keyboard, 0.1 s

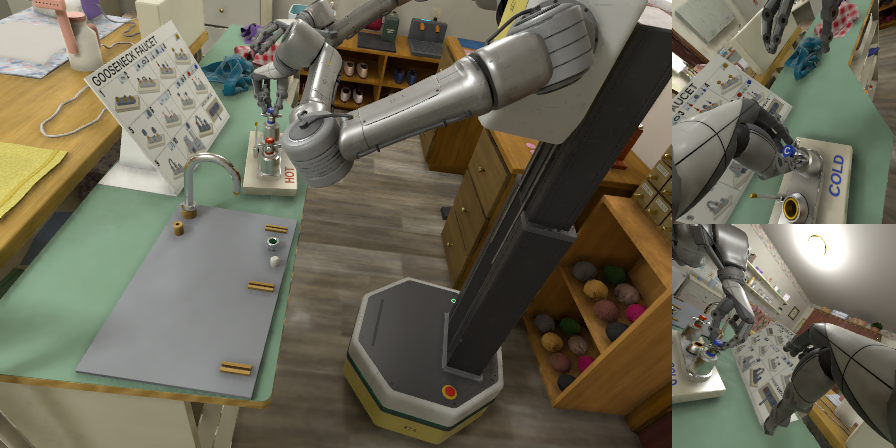R -132 449 1217, -40 79 -47, -52 -62 -59, 104, tips 9 -10 133, 25 112 135, 6 113 135, -11 113 131. L -111 506 1025, 0 100 0, 75 0 -66, 17, tips 16 -34 135, 26 -70 136, 6 -66 135, -11 -46 61. Base. Camera 1479, 8 66 75, 99 -12 0

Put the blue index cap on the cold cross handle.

L> z8 middle 0 -1 0
